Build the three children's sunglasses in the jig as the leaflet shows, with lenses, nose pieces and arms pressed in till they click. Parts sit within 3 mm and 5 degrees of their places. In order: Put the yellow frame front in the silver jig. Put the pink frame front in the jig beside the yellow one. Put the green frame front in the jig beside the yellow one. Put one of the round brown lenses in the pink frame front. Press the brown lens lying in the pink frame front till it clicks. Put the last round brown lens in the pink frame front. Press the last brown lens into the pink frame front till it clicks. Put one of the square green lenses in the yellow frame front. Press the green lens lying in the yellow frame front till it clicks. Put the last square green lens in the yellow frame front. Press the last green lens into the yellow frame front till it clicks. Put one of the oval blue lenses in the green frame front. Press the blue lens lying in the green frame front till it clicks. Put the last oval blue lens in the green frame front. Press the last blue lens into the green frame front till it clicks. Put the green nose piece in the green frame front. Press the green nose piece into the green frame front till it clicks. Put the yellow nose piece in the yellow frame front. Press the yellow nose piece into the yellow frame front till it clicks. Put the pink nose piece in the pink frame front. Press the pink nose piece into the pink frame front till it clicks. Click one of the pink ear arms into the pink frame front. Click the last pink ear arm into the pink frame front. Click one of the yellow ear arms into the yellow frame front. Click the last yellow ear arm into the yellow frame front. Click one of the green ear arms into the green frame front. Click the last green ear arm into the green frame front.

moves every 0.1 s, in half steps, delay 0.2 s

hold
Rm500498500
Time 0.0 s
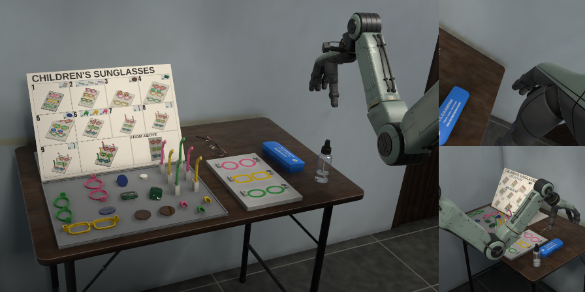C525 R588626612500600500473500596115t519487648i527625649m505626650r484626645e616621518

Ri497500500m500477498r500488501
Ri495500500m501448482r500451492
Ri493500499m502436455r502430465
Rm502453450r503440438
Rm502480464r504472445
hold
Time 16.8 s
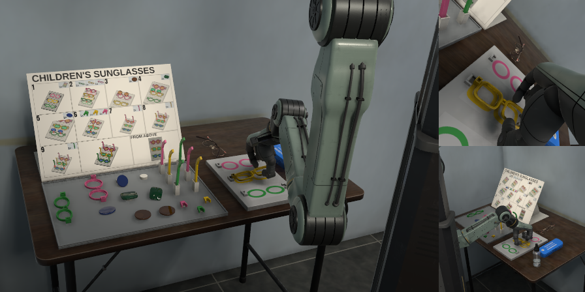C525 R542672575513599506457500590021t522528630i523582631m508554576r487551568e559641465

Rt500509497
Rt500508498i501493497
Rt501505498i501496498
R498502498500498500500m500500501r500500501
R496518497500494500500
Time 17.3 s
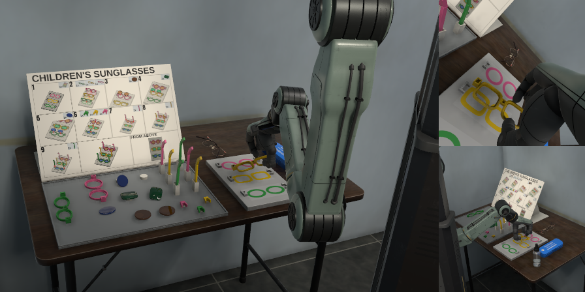C525 R542667575513599505457501590021t522528630i523582630m508554575r486552567e559641467

R495534495500492502500t500505498
R496536497502494502500
R498528500
R500526500
R500524498
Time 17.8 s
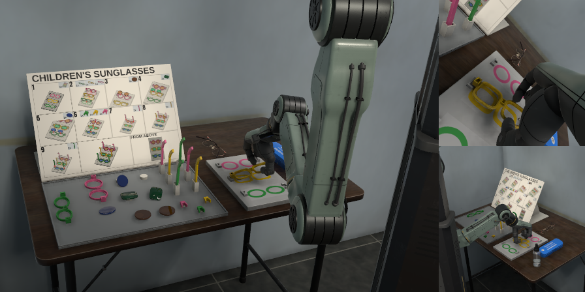C525 R541673574512599507453500588021t523528630i523582630m508554576r486552568e559641464

R500518498
R500510500
hold
hold
R500500500
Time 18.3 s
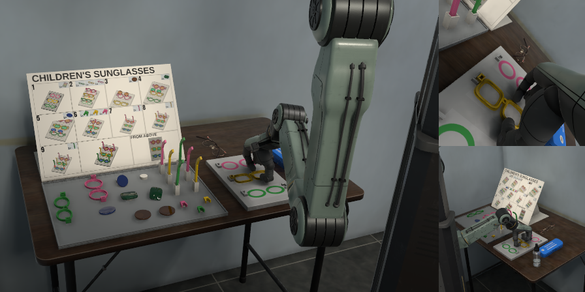C525 R541678574512599507453500588021t523528629i523582630m508554576r486552568e559641463

hold
Rt500504499i500496499r500499500
Rt500501500i500499500r500499500
Rt500499500i500501500r500501500
Rr500501500
Rt500498500i500502500
Rt500497500i500504500m500499505r500498504
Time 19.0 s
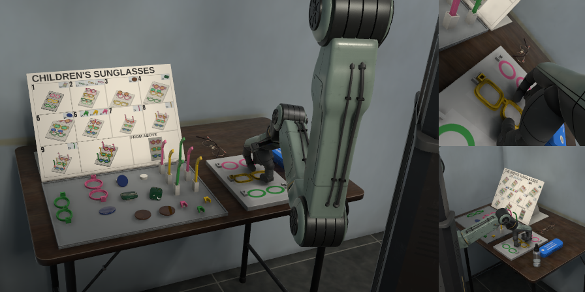C525 R541678574512599507453500588021t523528630i523583630m508554576r486552568e559641462

Rt499496499i499506500m500498508r500499506
Rm500498509r500499506
Rm500500507r501499506
R500496498t500499500m500501505r501498505
R500480498t499497504i499503504r501498504
R500458500m500500502r500499503
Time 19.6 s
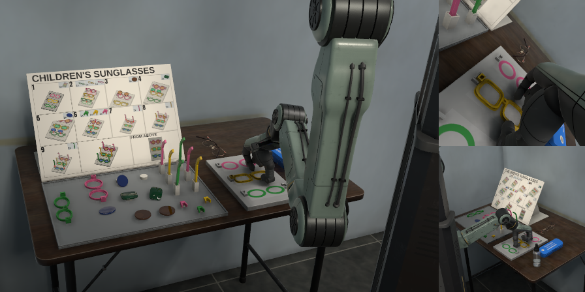C525 R541678574512599507453500588028t522523629i522589630m508552586r486551575e559641462

R500428502
R498406500
R486394496
R469396490
R438422479498502500500
